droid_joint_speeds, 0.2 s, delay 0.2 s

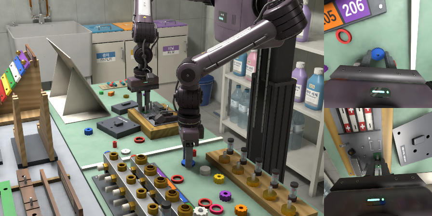R joints 95 12 -118 88 -63 5 -105, 472 -33 59, 0 0 -100, 100 2 0, 16. L joints 92 55 -124 91 -58 0 -73, 471 335 16, 0 0 -100, -33 -94 0, 38. Torso joints 755. Base. Camera 981 1291 613, -38 -85 -37, -91 40 0

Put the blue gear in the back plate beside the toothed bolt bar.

[0.00, 0.00, 0.00, 0.00, 0.00, -0.01, 0.00, 0.72, 0.00, 0.00, 0.00, 0.00, 0.00, 0.00, 0.00, 0.74, 0.000, 0.000, 0.000, 0.00]
